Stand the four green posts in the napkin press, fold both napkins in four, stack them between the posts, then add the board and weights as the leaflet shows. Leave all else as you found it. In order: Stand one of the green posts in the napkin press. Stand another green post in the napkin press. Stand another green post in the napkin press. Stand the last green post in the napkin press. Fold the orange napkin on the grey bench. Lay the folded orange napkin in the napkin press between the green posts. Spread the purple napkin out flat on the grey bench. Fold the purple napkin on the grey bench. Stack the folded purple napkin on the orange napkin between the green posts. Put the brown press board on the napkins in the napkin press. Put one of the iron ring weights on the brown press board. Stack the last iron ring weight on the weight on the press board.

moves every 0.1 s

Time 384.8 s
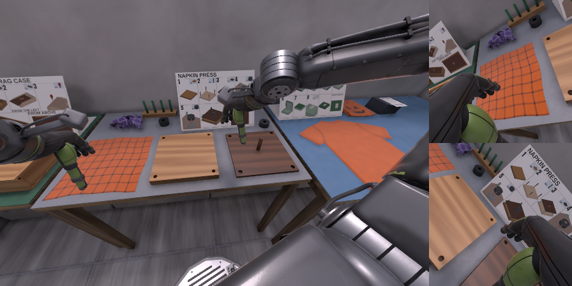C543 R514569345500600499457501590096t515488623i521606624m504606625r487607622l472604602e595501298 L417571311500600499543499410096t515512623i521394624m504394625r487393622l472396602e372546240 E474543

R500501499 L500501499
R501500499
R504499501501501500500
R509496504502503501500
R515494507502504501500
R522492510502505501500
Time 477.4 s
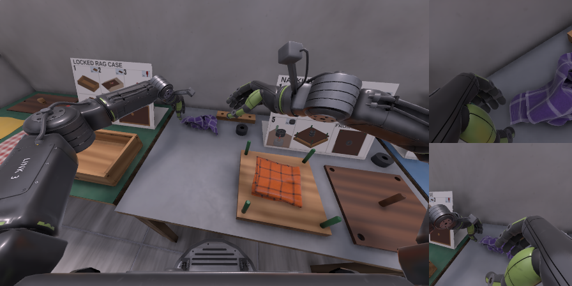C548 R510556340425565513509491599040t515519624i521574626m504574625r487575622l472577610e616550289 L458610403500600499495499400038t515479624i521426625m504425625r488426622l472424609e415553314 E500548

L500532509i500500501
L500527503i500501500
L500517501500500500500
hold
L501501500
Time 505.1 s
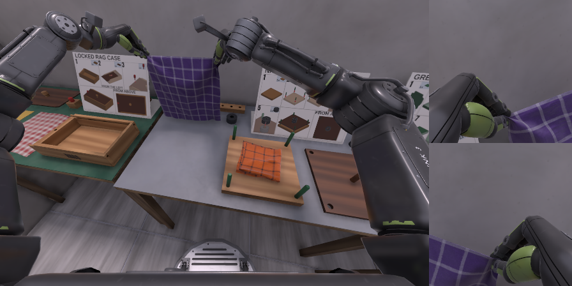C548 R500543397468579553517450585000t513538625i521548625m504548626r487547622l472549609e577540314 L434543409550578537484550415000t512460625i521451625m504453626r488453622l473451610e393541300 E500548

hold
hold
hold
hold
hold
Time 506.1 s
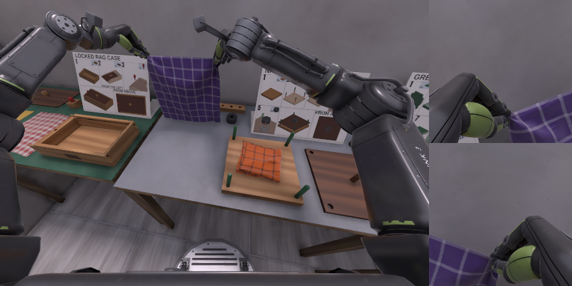C548 R500543397468579553517450585000t513538625i521548625m504548626r487547622l472549609e577540314 L434543409550578537484550415000t512460625i521451625m504453626r488453622l473451610e393541300 E500548

hold
hold
hold
hold
hold
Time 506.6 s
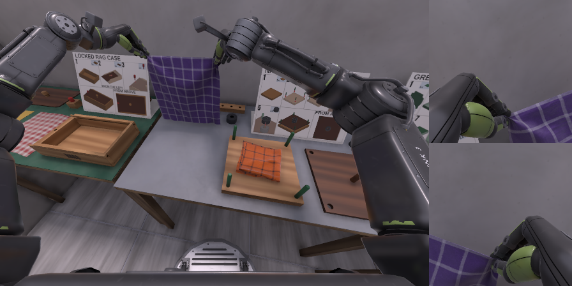C548 R500543397468579553517450585000t514538625i521548625m504548626r487547622l472549609e577540314 L434543409550578537484550415000t512460625i521451625m504453626r488453622l473451610e393541300 E500548

hold
hold
hold
hold
hold
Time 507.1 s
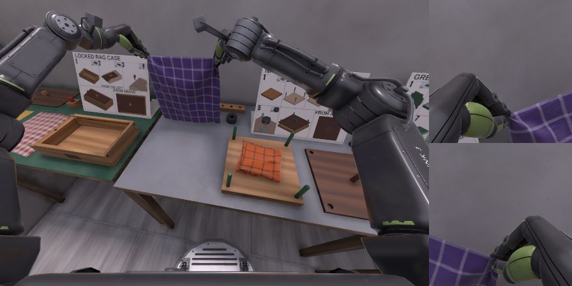C548 R500543397468579553517450585000t513538625i521548625m504548626r487547622l472549609e577540314 L434543409550578537484550415000t512460625i521451625m504453626r488453622l473451610e393541300 E500548

hold
hold
hold
hold
hold
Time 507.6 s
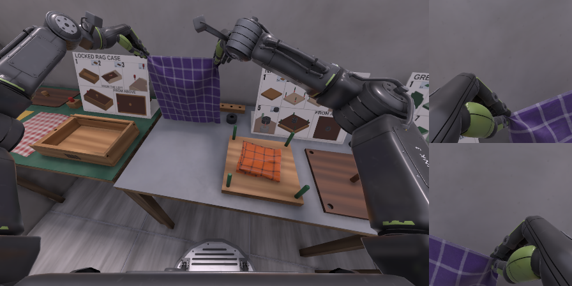C548 R500543397468579553517450585000t514538625i521548625m504548626r487547622l472549609e577540314 L434543409550578537484550415000t512460625i521451625m504453626r488453622l473451610e393541300 E500548

hold
hold
hold
hold
R500506494 L500506493500499501500
R498513487499501499500 L499513486499499502500
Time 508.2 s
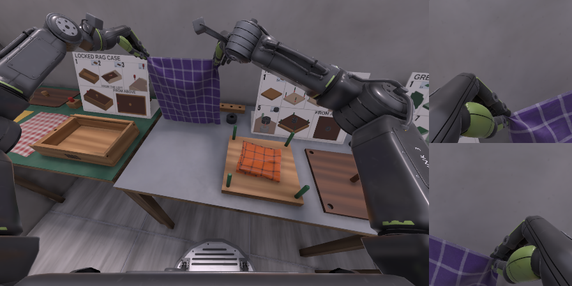C548 R499545396468579552517450585000t513538625i521548625m504548626r487547622l472549609e577541313 L433545408549579537484550415000t512460625i521451625m504453626r488453622l473451610e392541299 E500548

R495523478498501497500 L497523477498499503500
R493530471497500496500 L496530470498499504500
R494535467496498497500 L495534466498500505500
R494535466496497497500e508509498 L496534466498503505500
R495535466496496497500 L497535466498504504500
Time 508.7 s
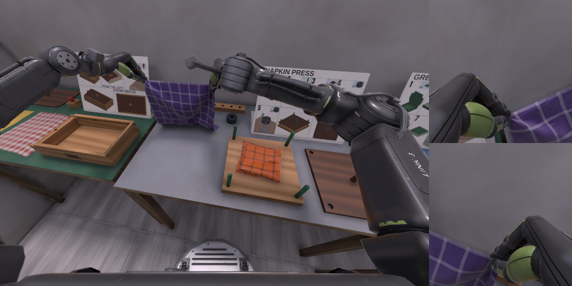C548 R496561380472583547512454588000t513538625i521548625m504548626r487547622l472549609e580546313 L431561392543584534480545413000t512459625i521451625m504453626r488453622l473451610e380546286 E500548

R495535466497496497500 L496535465498504504500
R494536465497496497500 L495535465498505504500
R494535465497496497500 L495534465498505504500e486507475
R494535466496495497500 L495534465498505504500e488504475
R495535466496495497500 L495534465497505504500
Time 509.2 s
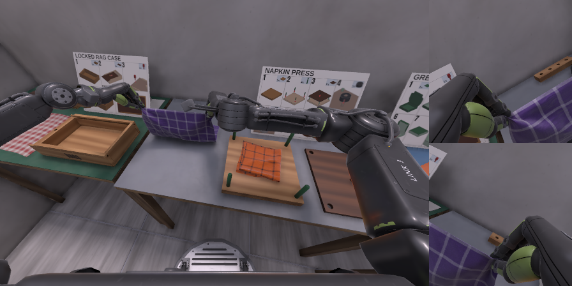C548 R492580361472588540503459591000t513538625i521548625m504548626r487547622l472549609e582554312 L427580373539588527469541414000t512459625i521451625m504453626r488453622l473451610e371551271 E500548

R495534466497496497500e498510500 L496534466497504503500
R495531468497496497500 L496531468498504503500
R495527471497495497500 L496527471498505504500
R495523474497494498500 L497522474498506504500
R496522476497494498500 L497520475498506503500
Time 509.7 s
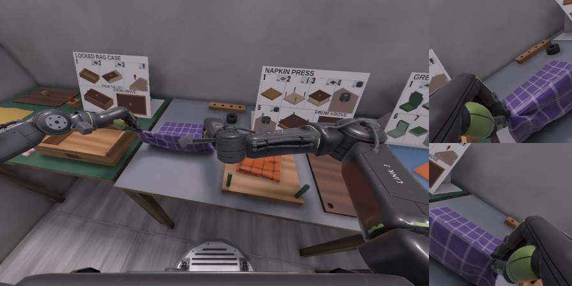C548 R489594346473591533493464593000t513539625i521548625m504548626r487547622l472549609e582561312 L424594357536591521460535416000t512459625i521451625m504453626r488453622l473451610e367553259 E500548

R497520477497495498500 L497520476499506503500
R496520476497495497500e497507500 L497520476499506503500
R496520476498494498500e497504500 L497520476498505503500
R496521476498494498500 L497520476498505503500
R497521476497495498500 L497521476498506503500
